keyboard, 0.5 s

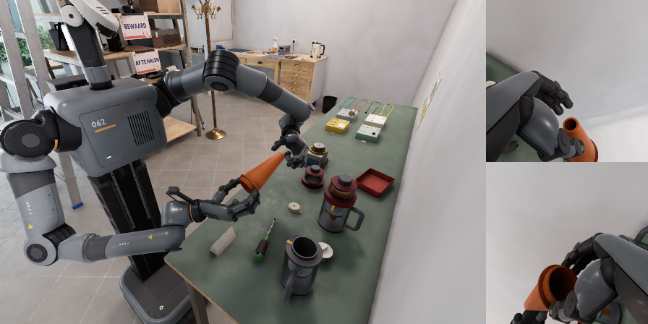R 7 409 474, 73 -35 58, 64 8 -76, 53, tips 16 12 124, 27 81 125, 6 83 125, -13 42 58. L 123 356 569, -68 -3 -73, -69 -31 66, 49, tips 16 -14 124, 26 -79 125, 6 -79 124, -13 -41 61. Camera 686, 0 56 83, 100 0 0

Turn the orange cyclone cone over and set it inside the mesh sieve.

R> x15 thumb 0 2 -1 index 0 -1 0 middle 0 -1 0 L> d15 r8 w12 z10 ring 0 0 3
